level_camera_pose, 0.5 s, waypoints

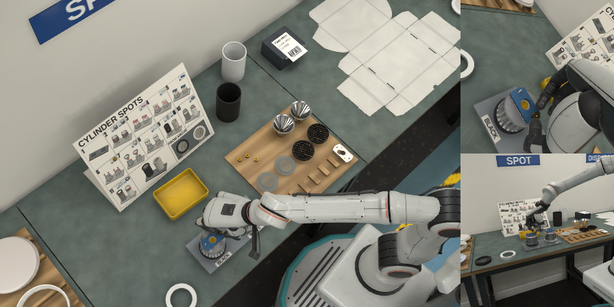R 33 1476 474, 1 100 0, -95 1 31, 7, tips 24 46 154, 26 87 156, 9 62 105, -14 57 94, -30 55 85. Base. Camera 1566, 4 89 45, 100 -4 0
R508869369501600500405501531007t500500500i500500500m500500500r500500500l500500500 B500500500

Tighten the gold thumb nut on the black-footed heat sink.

R508869369501600500401501490007i500499500
